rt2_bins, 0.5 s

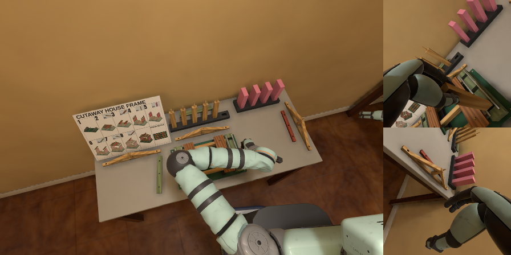R 539 -515 194, 36 -14 -92, 35 94 -1, 61, tips 13 3 104, 18 76 105, 3 76 105. L 395 131 256, -4 2 -100, -99 -15 3, 9, tips 12 -29 106, 18 -50 105, 3 -50 106. Base. Camera 104 376 1175, 42 -2 -91, -7 -100 -2

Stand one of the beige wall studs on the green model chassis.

0 128 128 128 128 128 128 64 128 128 128 128 128 128 128 128 128 128 127 114 128 128 128 255 128 128 128 128 128 128 128 128 128 128 128 128
